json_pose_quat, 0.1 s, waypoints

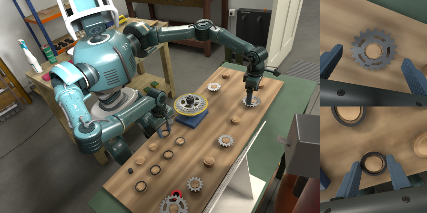R 357 -40 36, 0 1 -100, -14 -99 -1, 42. L 598 335 68, 1 0 -100, 11 -99 0, 98. Base. Camera 868 -501 774, -56 51 -65, 76 62 -17
{"right": {"position": [0.357, -0.040, 0.036], "rotation": [0.007, -0.997, 0.071, -0.001], "gripper": 0.042}, "left": {"position": [0.598, 0.335, 0.068], "rotation": [0.000, -0.999, -0.054, -0.003], "gripper": 0.098}, "base": [0.000, 0.000, 0.000]}

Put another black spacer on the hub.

{"right": {"position": [0.358, -0.037, 0.052], "rotation": [0.007, -0.997, 0.076, -0.001], "gripper": 0.036}, "left": {"position": [0.598, 0.335, 0.069], "rotation": [0.001, -0.998, -0.055, -0.006]}}
